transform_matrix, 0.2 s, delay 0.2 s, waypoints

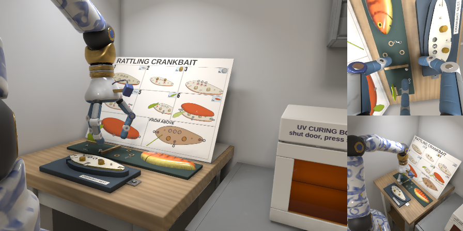R 448 -141 55, -10 -7 -99, -14 99 -5, 64, tips 0 -41 143, 34 20 143, -34 20 143. Camera -202 -135 229, 95 -26 -18, -26 -97 4
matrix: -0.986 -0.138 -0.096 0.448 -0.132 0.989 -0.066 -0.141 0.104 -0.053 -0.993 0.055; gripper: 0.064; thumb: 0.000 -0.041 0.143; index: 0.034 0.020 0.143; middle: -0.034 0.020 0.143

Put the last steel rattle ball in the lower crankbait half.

matrix: -0.849 -0.528 -0.007 0.460 -0.528 0.849 -0.004 -0.124 0.008 0.000 -1.000 0.032; gripper: 0.033; thumb: 0.000 -0.028 0.133; index: 0.019 0.011 0.132; middle: -0.019 0.011 0.132
